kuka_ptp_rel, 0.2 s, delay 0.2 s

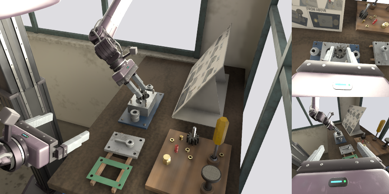R joints 64 67 -108 97 -15 52 -144, 385 -146 1059, -8 95 -29, 100 8 -3, 110. L joints 22 58 -104 115 60 -57 -119, 328 241 919, 63 17 -76, 26 -96 0, 40. Torso joints 931. Base. Camera 788 -380 1463, -46 66 -60, 82 58 0

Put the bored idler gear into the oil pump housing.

L: PTP_REL {A1 0.00, A2 -0.05, A3 0.00, A4 -0.06, A5 -0.04, A6 0.00, A7 0.05}
L: GRIP(34.3)
